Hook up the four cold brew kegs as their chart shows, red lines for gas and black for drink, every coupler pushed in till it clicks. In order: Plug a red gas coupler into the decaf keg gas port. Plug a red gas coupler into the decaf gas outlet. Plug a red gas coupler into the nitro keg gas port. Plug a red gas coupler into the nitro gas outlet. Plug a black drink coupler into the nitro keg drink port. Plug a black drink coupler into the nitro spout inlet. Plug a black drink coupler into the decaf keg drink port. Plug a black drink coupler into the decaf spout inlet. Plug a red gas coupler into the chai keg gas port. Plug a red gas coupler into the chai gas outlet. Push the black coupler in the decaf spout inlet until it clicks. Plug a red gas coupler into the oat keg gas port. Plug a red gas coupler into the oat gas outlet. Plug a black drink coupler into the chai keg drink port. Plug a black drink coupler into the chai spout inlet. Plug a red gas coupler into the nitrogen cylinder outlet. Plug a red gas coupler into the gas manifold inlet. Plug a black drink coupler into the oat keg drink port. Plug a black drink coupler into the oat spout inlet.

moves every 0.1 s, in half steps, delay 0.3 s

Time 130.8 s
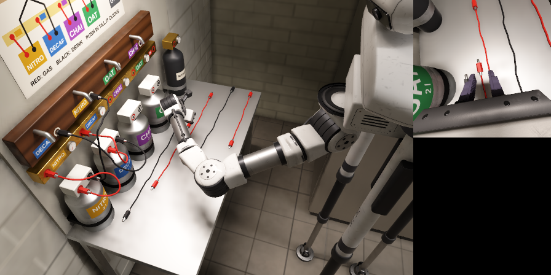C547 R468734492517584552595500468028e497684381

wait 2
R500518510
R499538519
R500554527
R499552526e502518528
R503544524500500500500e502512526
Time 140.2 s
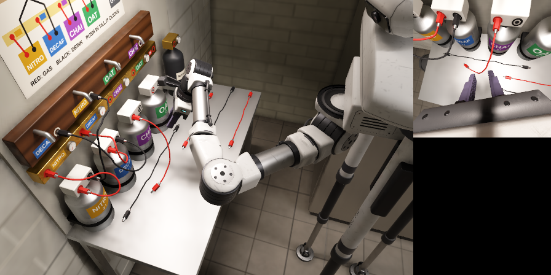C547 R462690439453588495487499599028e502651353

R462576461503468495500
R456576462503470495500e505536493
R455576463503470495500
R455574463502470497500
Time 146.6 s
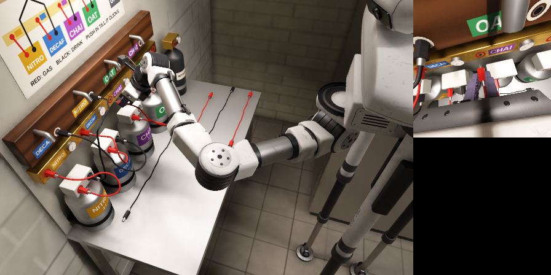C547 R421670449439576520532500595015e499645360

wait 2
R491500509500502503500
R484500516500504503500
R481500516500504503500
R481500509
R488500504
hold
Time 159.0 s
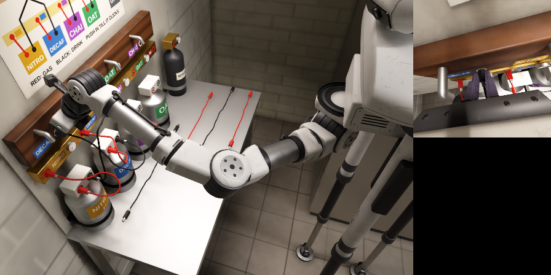C547 R393651397440578519530501595014e504641352

R504498498500500500514
hold
hold
hold
hold
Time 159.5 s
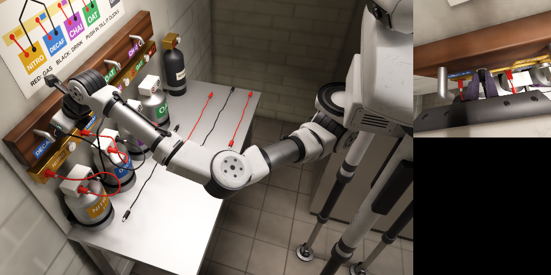C547 R393651397439577519530501595014e504641351

hold
R510490497
R525470493500504497500
R544450489498508499500e522474476
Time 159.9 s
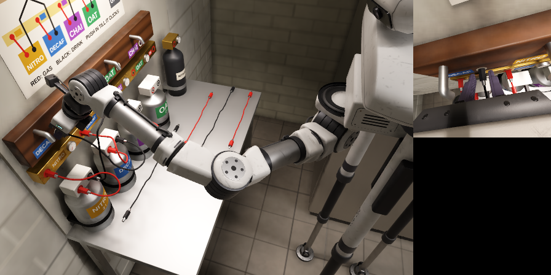C547 R394650396439577519530501595028e504641351

R561442497498512499500e530472467
R576450507500514500500e533482460
R587460522501518498500e533492460
R592474536500520497500
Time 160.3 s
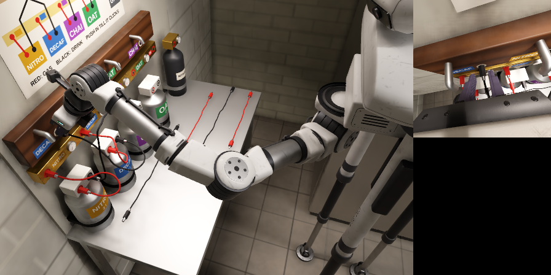C547 R400644395440578520534501594028e508637347

R593486548500524497500
R591500559500524497500
R585514567500524497500e513516482
R577526574500524497500e503516492
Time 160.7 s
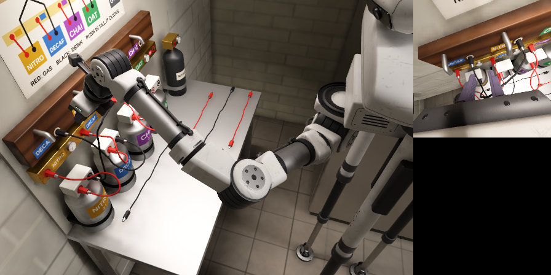C547 R417636400444578527545501589028e514637339

R567536579500524497500e497522498
R563542581501524496500e488528506
R560544581500522497500e486526510
R560546581500522497500e485526511
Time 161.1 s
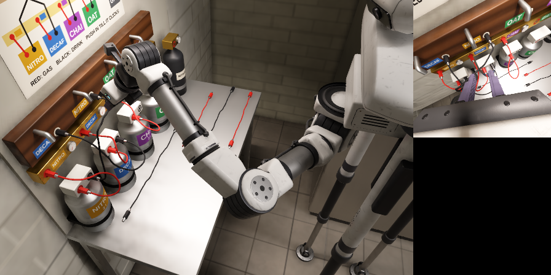C547 R433639413449579535559501581028e516641337

R558544580500522497500e488518511
R558544580500522497500
R558544580498522499500
R560542581500522500500
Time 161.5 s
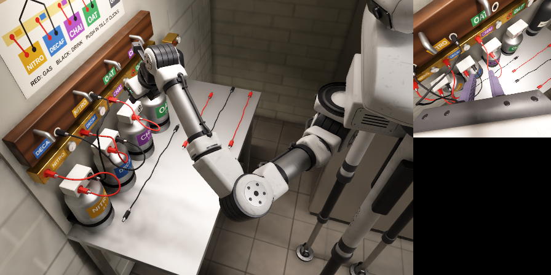C547 R445648429457580542570501571028e513645339

R560542581500522500500e477520525
R560544579500522497500e476512530
R560544579498522499500e475514532
R558544580498522499500e472514539
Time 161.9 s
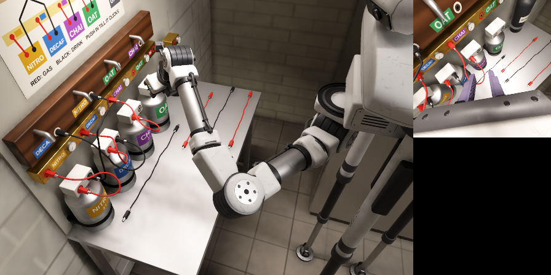C547 R457656445464580548580501560028e509649344

R558542580498522499500e471518541
R558544580500522497500e472516544
R560542579501522498500e471516548
R560544579498522499500e472514551
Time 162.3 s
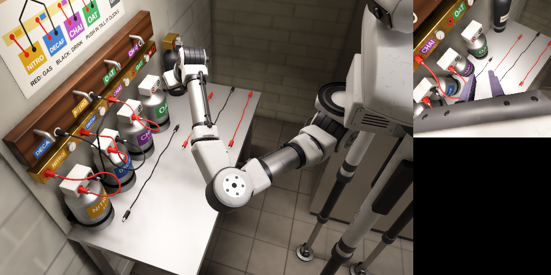C547 R469665461472581551588501547028e503652351

R560542579498522499500e470510557
R557546579498522499500
R552546578500522500500
R545550578500522500500
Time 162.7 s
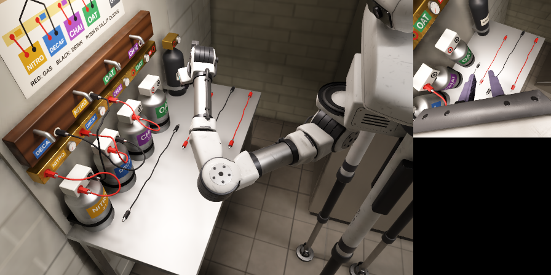C547 R481674477481582554594500533028e498655362

R538554578500522500500e480522569
R526560577498522499500e483522569
R517564573497522500500e487524564
R508568572499520502500
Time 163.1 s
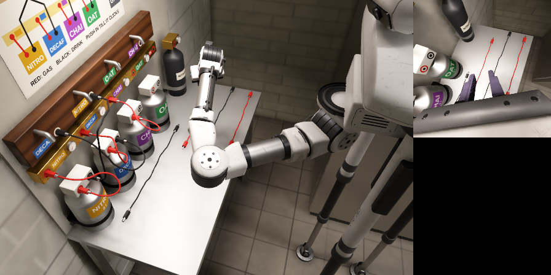C547 R491683493489582556598500519028e493659375

R503570568500520500500
R499570568500520500500
R497570567500520500500
R497570567499518502500e502530563
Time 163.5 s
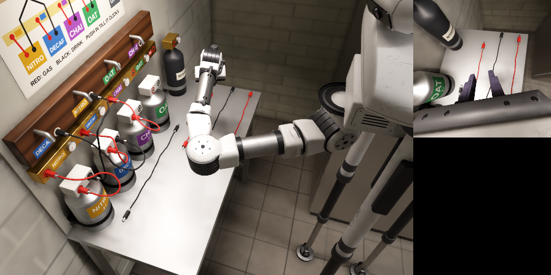C547 R494697508497583556600501504028e491665388

R497570567499518502500e504526567
R496568565499518502500e508526569
R496570565498520499500e512530570
R497570567500520500500e515530572
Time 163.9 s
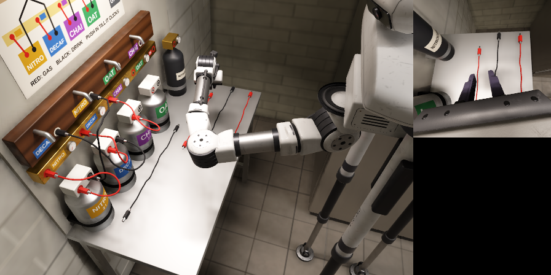C547 R493711521505583555600500490028e491671401

R496570568500518500500
R496564561499516502500
R496552551499514502500
R499534533499510502500
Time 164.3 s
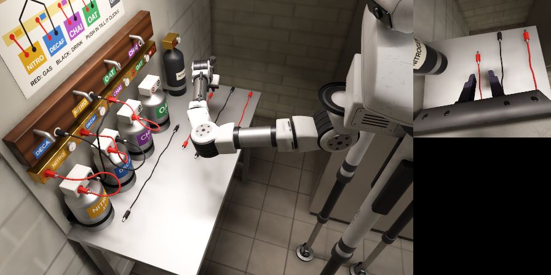C547 R493725535513584553597500476028e494678416

R498516516
R499502504
hold
hold
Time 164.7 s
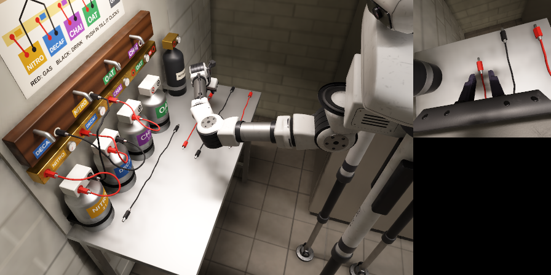C547 R493734544517584551595500468028e498681425

hold
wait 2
R499518509
R499536519
R504550525
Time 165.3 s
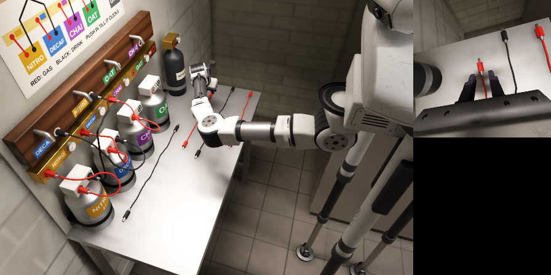C547 R492734544517584551595500468028e498681425

R504548525e516516529
R506540523e515512523
R503530517e512508518
R503518510
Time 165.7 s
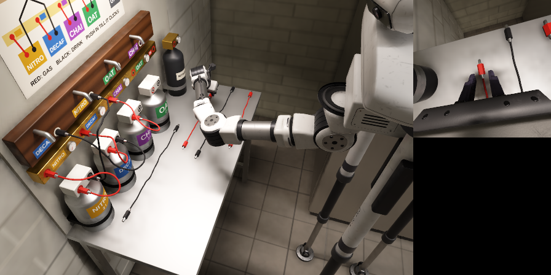C547 R493743548517584551595500468028e501684430

hold
hold
R500500500500500500472
hold
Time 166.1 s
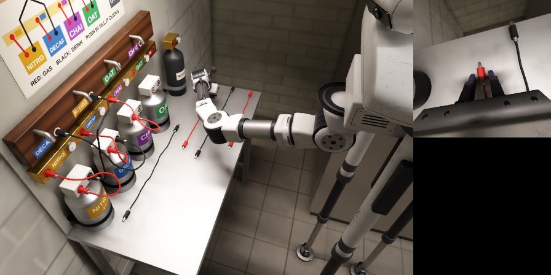C547 R493747551517584551595500468028e502685433

hold
hold
hold
hold
hold
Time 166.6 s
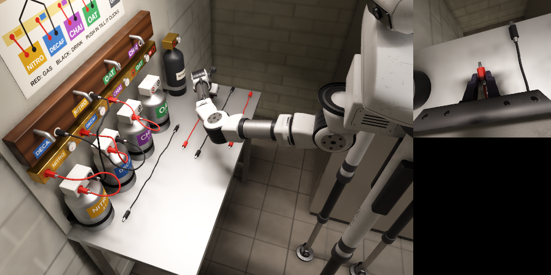C547 R493747551517584551595500468017e502685433

hold
R502474504500494500500
R502448504500488500500
R498424496502480501500
R493420483503474500500e473460466
R484424467501468498500e470458452
R481432455500464500500e471458448
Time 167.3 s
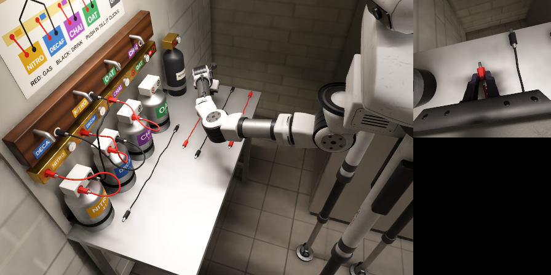C547 R494738551513584552597500475017e500682431

R480438449500462500500e475464446
R478438448500462500500e479466446
R476442447501462498500e483468451
R475444446501462498500e485466455
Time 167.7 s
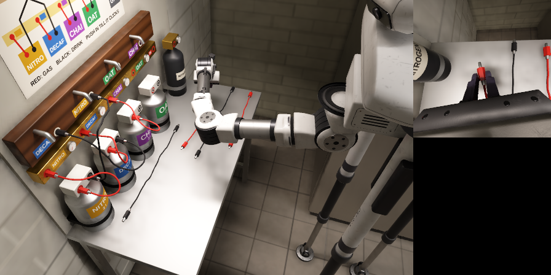C547 R490724543500584555600501499017e495674421

R474448443500462500500
R473448442498462499500
R469452439500462500500
R468456438500462500500
